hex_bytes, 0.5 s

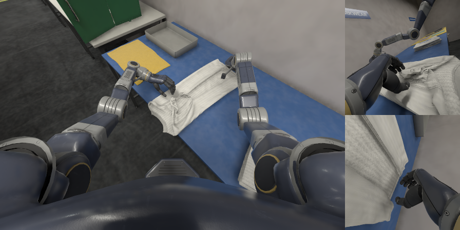R 412 544 634, 64 74 21, -41 10 91, 41, tips 15 19 125, 21 75 126, 4 75 126, -13 76 122, -27 77 109. L -24 535 423, 53 76 -37, -79 61 12, 42, tips 14 -19 124, 21 -75 125, 4 -75 125, -13 -75 122, -28 -77 110. Base. Head 0 62. Camera 601, 0 89 47, 100 0 0

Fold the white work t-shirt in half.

7DA7B65977329509EA8BB8067E08008018207F97FF8247FC8068238007FB8248018A378C6055767995F083980781F7FF8017D18008057DC7FF7FF7D28007FE7DF7FC800800800800800
